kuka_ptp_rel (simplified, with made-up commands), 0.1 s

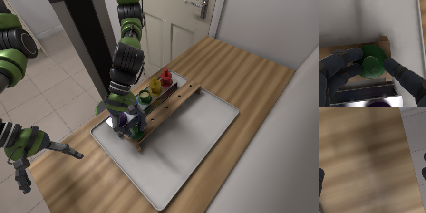R joints 9 21 81 41 -97 67, 650 -230 955, 35 2 -94, 21 -98 6, 126, tips 0 -75 146, 12 74 147, -12 74 147. L joints -18 12 91 27 -65 107, 620 31 950, 40 8 -91, 19 -98 0, 27, tips 0 23 145, 12 -21 146, -12 -21 147. Torso joints 735. Camera 896 26 1424, -56 21 -80, 40 91 -4

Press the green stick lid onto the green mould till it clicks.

L: GRIP(25.3)
L: SET_thumb({thumb_x 0.0, thumb_y -1.4, thumb_z 0.0})
L: SET_index({index_x 0.0, index_y 2.0, index_z 0.0})
L: SET_middle({middle_x 0.0, middle_y 3.2, middle_z 0.5})
